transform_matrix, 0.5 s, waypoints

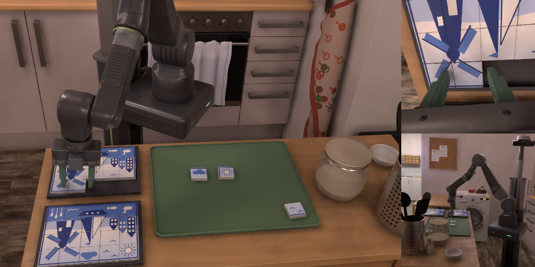R 72 -549 27, -8 -6 -99, 84 53 -10, 54. Base. Camera 659 -1194 825, -30 74 -60, 91 41 6
matrix: -0.534 0.842 -0.085 0.072 0.846 0.530 -0.058 -0.549 -0.004 -0.103 -0.995 0.027; gripper: 0.054
base: 0.000 0.000 0.000

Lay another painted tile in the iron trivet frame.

matrix: -0.734 0.675 -0.073 0.095 0.679 0.733 -0.050 -0.532 0.020 -0.086 -0.996 0.046
